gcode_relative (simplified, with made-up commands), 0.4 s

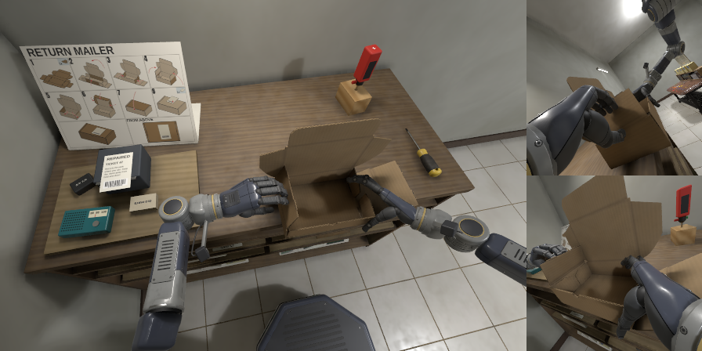R 419 -85 875, 8 84 -54, 97 5 22, 96, tips -20 -6 115, 21 129 107, 4 130 108, -13 132 103, -31 125 83. L 457 128 922, 2 -82 -58, -2 58 -82, 42, tips 15 -18 124, 21 -75 125, 4 -75 125, -12 -76 122, -28 -78 109. Base. Camera 239 217 1473, 48 -12 -87, -20 -98 2

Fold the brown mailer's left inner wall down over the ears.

T2 G91 G1 X4.3 Y-24.8 Z-17.3 A10.0 B-1.8 C-0.5 S42.0
